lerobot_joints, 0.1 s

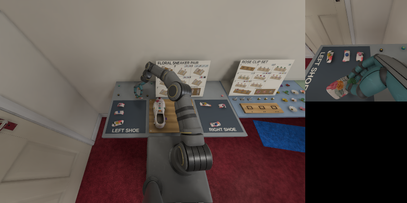R joints -4 68 33 49 8 83 -34, 465 260 937, -72 -7 -69, 24 91 -34, 10, tips 13 27 104, 20 49 105, 5 50 105. Torso joints 576. Base. Head 0 56. Camera 11 159 1536, 56 0 -83, 0 -100 0
{"j1.pos": -3.9, "j2.pos": 67.7, "j3.pos": 33.1, "j4.pos": 48.5, "j5.pos": 8.0, "j6.pos": 82.7, "j7.pos": -34.1, "grip.pos": 12, "thumb_x.pos": 13.1, "thumb_y.pos": 26.8, "thumb_z.pos": 103.7, "index_x.pos": 20.1, "index_y.pos": 48.8, "index_z.pos": 104.9, "middle_x.pos": 4.9, "middle_y.pos": 49.9, "middle_z.pos": 104.7, "t1.pos": 575.5, "forward.pos": 0.0, "left.pos": 0.0, "turn_left.pos": 0.0, "pan.pos": 0.0, "tilt.pos": 56.0}

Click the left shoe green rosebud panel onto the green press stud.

{"j1.pos": 1.9, "j2.pos": 59.3, "j3.pos": 29.0, "j4.pos": 60.1, "j5.pos": 14.1, "j6.pos": 82.5, "j7.pos": -10.4, "grip.pos": 0, "thumb_x.pos": 13.9, "thumb_y.pos": 37.7, "thumb_z.pos": 100.5, "index_x.pos": 19.2, "index_y.pos": 43.3, "index_z.pos": 103.1, "middle_x.pos": 4.7, "middle_y.pos": 44.6, "middle_z.pos": 102.4, "t1.pos": 575.5, "forward.pos": 0.0, "left.pos": 0.0, "turn_left.pos": 0.0, "pan.pos": 0.0, "tilt.pos": 56.0}
